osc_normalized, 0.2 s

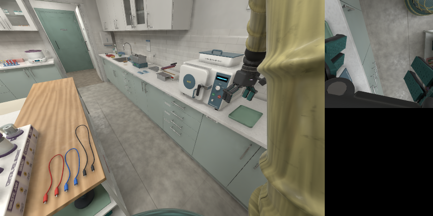R 557 -481 332, 0 0 -100, 0 100 0, 112. Base. Camera 140 -16 622, 81 -14 -57, -17 -99 0

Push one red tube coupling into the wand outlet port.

[0.000, 0.000, 0.000, 0.000, 0.000, 0.000, -1.00, 0.009, 0.000, 0.026]
